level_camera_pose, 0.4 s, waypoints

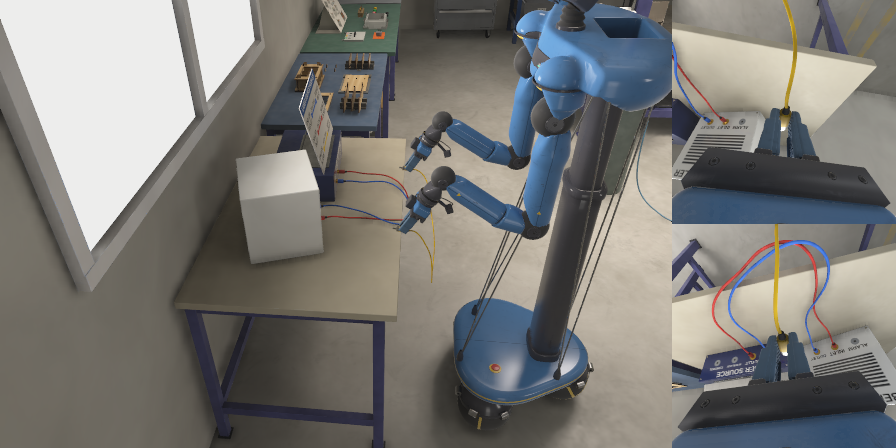R 240 1071 1860, -50 86 8, -16 1 -99, 15. L 181 1072 1465, -50 86 8, -15 0 -99, 15. Base. Camera 1269, -2 58 81, 100 4 0
R560768715450586508484501401015 L545768616450586508485500401015 B500500500

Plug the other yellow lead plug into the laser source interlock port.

R560768716450587508485500401000 L545768617450586508485500401000 B541426500
